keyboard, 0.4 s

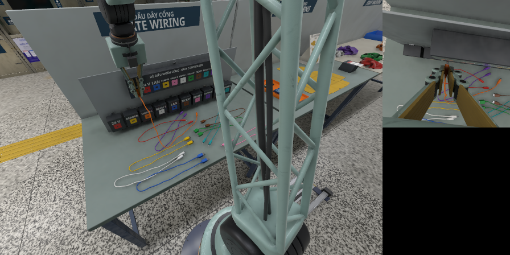R -263 374 632, -10 98 18, 87 0 50, 10. Base. Head -29 44. Camera 630, 0 70 71, 100 0 0

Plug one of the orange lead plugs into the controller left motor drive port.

> a7 f1 w11 i1 j1 x10
